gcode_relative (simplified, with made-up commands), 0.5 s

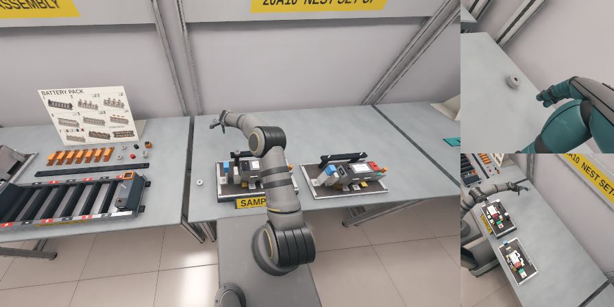R 706 126 64, 19 -1 -98, 98 3 19, 81, tips 13 -11 103, 18 88 105, 3 89 105. Base. Head -6 53. Camera 14 152 691, 60 -6 -80, -10 -100 0

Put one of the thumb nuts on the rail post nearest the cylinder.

G91 G1 X20.2 Y28.0 Z-11.8 A0.1 B-0.6 C9.4 S80.6
